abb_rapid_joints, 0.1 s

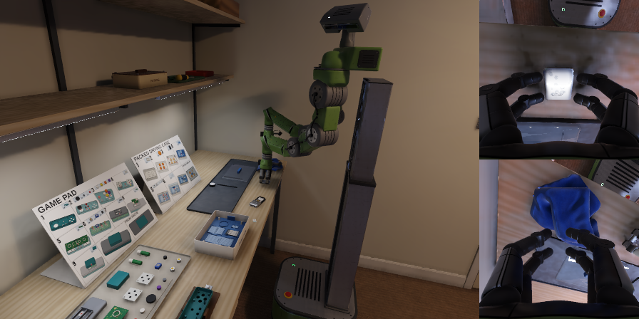R joints 29 -14 49 72 128 137 -15, 421 -387 114, 0 0 -100, -40 91 0, 21, tips 18 -18 147, 18 18 147, -18 18 147, -18 -18 147. L joints -49 1 42 42 32 -103 -6, 372 -138 6, 0 1 -100, -5 100 1, 47, tips 18 32 131, 18 -31 131, -18 -31 131, -18 31 131. Torso joints 801. Base. Camera 82 1399 730, 27 -90 -35, -95 -30 3
T_ROB_R: MoveAbsJ [28.9,-14.0,49.3,72.4,127.7,137.5,-14.9], vmax, fine, tool0;
T_ROB_R: g_MoveTo 20.7;
T_ROB_R: Set_thumb [18.0,-18.3,146.7];
T_ROB_R: Set_index [18.4,18.3,146.8];
T_ROB_R: Set_middle [-18.4,18.4,146.8];
T_ROB_R: Set_ring [-18.4,-18.5,146.8];
T_ROB_L: MoveAbsJ [-49.1,0.9,42.3,41.6,31.9,-102.7,-5.8], vmax, fine, tool0;
T_ROB_L: g_MoveTo 46.8;
T_ROB_L: Set_thumb [18.4,31.6,131.0];
T_ROB_L: Set_index [18.4,-31.2,131.1];
T_ROB_L: Set_middle [-18.4,-31.2,131.2];
T_ROB_L: Set_ring [-18.4,31.5,130.9];
Set_torso [801.4];
Set_base [0.0,0.0,0.0];

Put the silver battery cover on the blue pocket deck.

T_ROB_R: g_MoveTo 21.4;
T_ROB_R: Set_thumb [18.0,-18.4,146.6];
T_ROB_R: Set_index [18.4,18.6,146.9];
T_ROB_R: Set_middle [-18.4,18.7,146.9];
T_ROB_R: Set_ring [-18.4,-18.0,146.3];
T_ROB_L: MoveAbsJ [-49.1,1.7,40.8,41.1,31.0,-100.6,-6.5], vmax, fine, tool0;
T_ROB_L: g_MoveTo 48.3;
T_ROB_L: Set_thumb [18.4,32.0,131.0];
T_ROB_L: Set_index [18.4,-31.9,131.2];
T_ROB_L: Set_middle [-18.4,-31.9,131.3];
T_ROB_L: Set_ring [-18.4,32.3,131.1];
